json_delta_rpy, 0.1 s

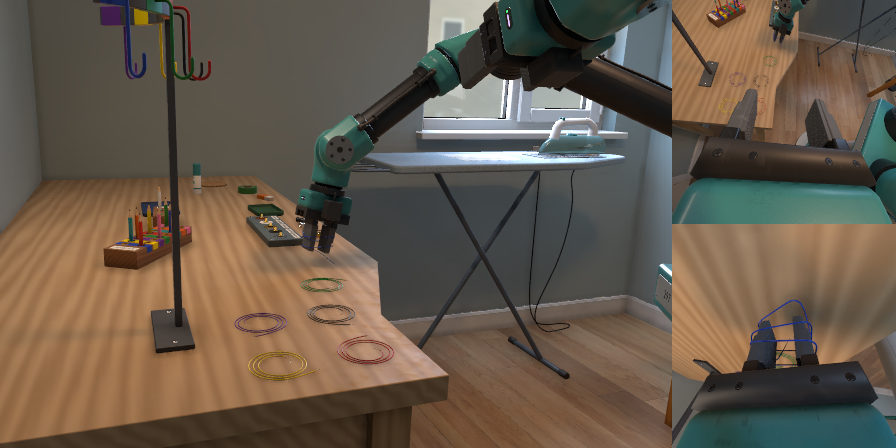R 788 -193 819, 15 17 -98, -79 -58 -22, 24. L 491 276 1146, 45 -79 -42, -87 -50 -1, 61. Camera 527 916 1122, 19 -96 -22, -98 -20 3

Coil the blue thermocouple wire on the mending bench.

{"right": {"position": {"x": 0.0, "y": -0.2, "z": -5.2}, "rotation": {"roll": -1.4, "pitch": 1.2, "yaw": 0.8}, "grip": 0.27}}
